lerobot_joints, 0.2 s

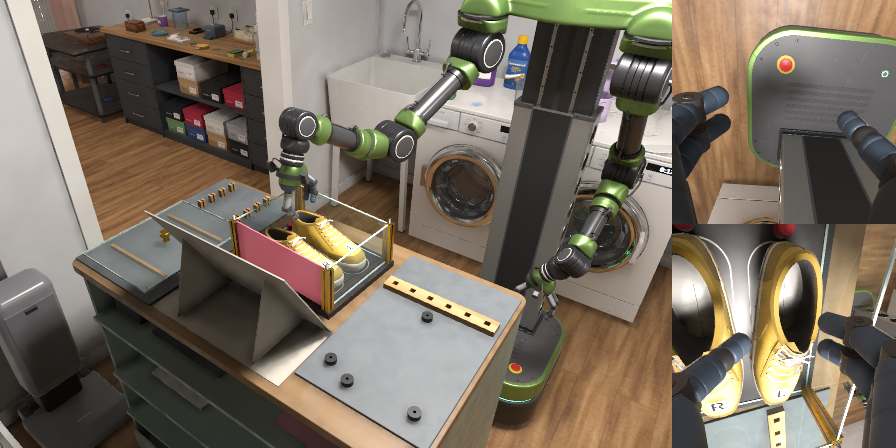R joints 18 50 69 8 -98 161, 678 -414 1025, -31 -2 -95, -95 -7 31, 51, tips 0 -35 145, 12 34 147, -12 34 147. L joints -5 -34 95 45 -65 75, 185 142 586, 0 0 -100, 0 -100 0, 83, tips 0 51 145, 12 -49 147, -12 -50 146. Torso joints 598. Base. Camera 1583 352 1748, -68 -49 -55, -59 81 0
{"right_j1.pos": 18.2, "right_j2.pos": 50.0, "right_j3.pos": 68.6, "right_j4.pos": 8.4, "right_j5.pos": -98.0, "right_j6.pos": 160.6, "right_grip.pos": 41, "right_thumb_x.pos": 0.0, "right_thumb_y.pos": -34.8, "right_thumb_z.pos": 145.4, "right_index_x.pos": 11.5, "right_index_y.pos": 33.9, "right_index_z.pos": 146.6, "right_middle_x.pos": -11.5, "right_middle_y.pos": 33.7, "right_middle_z.pos": 146.9, "left_j1.pos": -5.4, "left_j2.pos": -33.7, "left_j3.pos": 95.1, "left_j4.pos": 44.6, "left_j5.pos": -65.2, "left_j6.pos": 74.5, "left_grip.pos": 66, "left_thumb_x.pos": 0.0, "left_thumb_y.pos": 51.0, "left_thumb_z.pos": 145.1, "left_index_x.pos": 11.5, "left_index_y.pos": -49.4, "left_index_z.pos": 146.6, "left_middle_x.pos": -11.5, "left_middle_y.pos": -49.5, "left_middle_z.pos": 146.4, "t1.pos": 598.1, "forward.pos": 0.0, "left.pos": 0.0, "turn_left.pos": 0.0}

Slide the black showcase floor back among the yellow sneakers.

{"right_j1.pos": 18.1, "right_j2.pos": 50.0, "right_j3.pos": 68.8, "right_j4.pos": 8.4, "right_j5.pos": -98.0, "right_j6.pos": 160.6, "right_grip.pos": 41, "right_thumb_x.pos": 0.0, "right_thumb_y.pos": -35.3, "right_thumb_z.pos": 145.2, "right_index_x.pos": 11.5, "right_index_y.pos": 34.0, "right_index_z.pos": 146.5, "right_middle_x.pos": -11.5, "right_middle_y.pos": 33.8, "right_middle_z.pos": 146.9, "left_j1.pos": -5.2, "left_j2.pos": -33.7, "left_j3.pos": 95.1, "left_j4.pos": 44.6, "left_j5.pos": -65.3, "left_j6.pos": 74.4, "left_grip.pos": 66, "left_thumb_x.pos": 0.0, "left_thumb_y.pos": 51.3, "left_thumb_z.pos": 145.1, "left_index_x.pos": 11.5, "left_index_y.pos": -49.3, "left_index_z.pos": 146.5, "left_middle_x.pos": -11.5, "left_middle_y.pos": -49.6, "left_middle_z.pos": 146.2, "t1.pos": 598.1, "forward.pos": 0.8, "left.pos": -5.8, "turn_left.pos": 0.0}
